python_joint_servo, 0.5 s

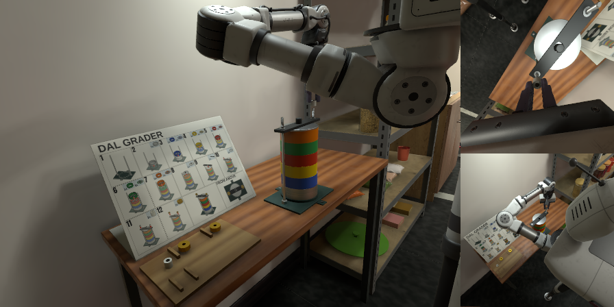R joints -23 111 70 123 -118 -95 -56, 503 -254 306, 1 0 -100, 75 67 1, 17. Torso joints 626. Base. Camera 175 540 407, 63 -72 -30, -77 -63 -9
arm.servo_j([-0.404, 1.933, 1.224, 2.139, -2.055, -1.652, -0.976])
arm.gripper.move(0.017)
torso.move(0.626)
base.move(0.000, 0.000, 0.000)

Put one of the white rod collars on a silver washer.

arm.servo_j([-0.407, 1.921, 1.240, 2.155, -2.038, -1.640, -0.980])
arm.gripper.move(0.008)
